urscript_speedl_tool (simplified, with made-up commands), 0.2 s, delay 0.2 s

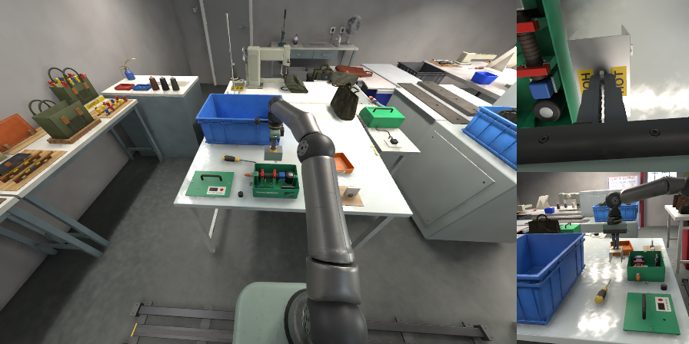R 79 564 722, 0 100 0, 5 0 100, 3. Base. Camera 704, 0 72 69, 100 0 0

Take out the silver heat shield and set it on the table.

speedl(in_tool([-0.003, 0.018, 0.106, 0.00, 0.00, 0.00]), a=5)
rq_move(255)
set_base([0.000, 0.000, 0.00])
